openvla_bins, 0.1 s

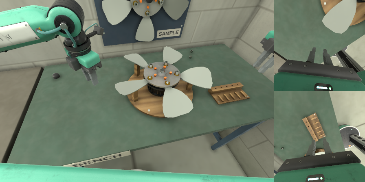R 497 -98 506, -1 64 77, -3 77 -64, 26. L -165 -42 461, 0 64 77, 77 48 -41, 26. Base. Head 3 50. Camera 533, 0 -64 -77

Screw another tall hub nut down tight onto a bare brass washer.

128 128 128 128 128 128 61 128 128 128 128 128 128 61 128 128 128 128 128
